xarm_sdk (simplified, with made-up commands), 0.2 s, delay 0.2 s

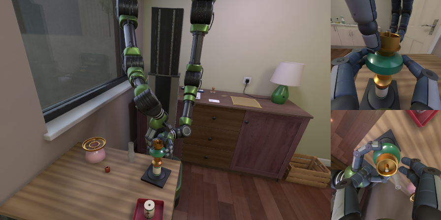R 546 80 968, 0 0 -100, 76 -65 0, 61, tips 0 -39 145, 12 42 146, -12 37 147. L 547 80 922, 98 -21 1, -21 -98 -1, 67, tips 0 42 145, 12 -40 146, -12 -45 146. Base. Camera 1175 179 1420, -91 -11 -41, -14 99 6
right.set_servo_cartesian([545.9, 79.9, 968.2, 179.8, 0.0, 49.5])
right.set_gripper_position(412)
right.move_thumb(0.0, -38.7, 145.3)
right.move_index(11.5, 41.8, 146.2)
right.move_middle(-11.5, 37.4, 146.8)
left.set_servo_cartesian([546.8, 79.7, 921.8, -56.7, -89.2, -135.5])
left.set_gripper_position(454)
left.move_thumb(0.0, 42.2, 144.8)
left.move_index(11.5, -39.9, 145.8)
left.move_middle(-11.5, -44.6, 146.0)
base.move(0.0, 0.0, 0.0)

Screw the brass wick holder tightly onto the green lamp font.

right.set_servo_cartesian([545.4, 80.3, 968.9, 179.9, 0.2, 51.2])
right.set_gripper_position(375)
right.move_thumb(0.0, -36.7, 145.5)
right.move_index(11.5, 36.7, 146.2)
right.move_middle(-11.5, 35.4, 147.2)
left.set_servo_cartesian([546.4, 80.1, 921.9, -48.0, -89.3, -144.2])
left.set_gripper_position(354)
left.move_thumb(0.0, 1.1, 132.3)
left.move_index(11.5, -9.7, 139.5)
left.move_middle(-11.5, -7.0, 136.6)
base.move(0.2, 0.1, 0.0)
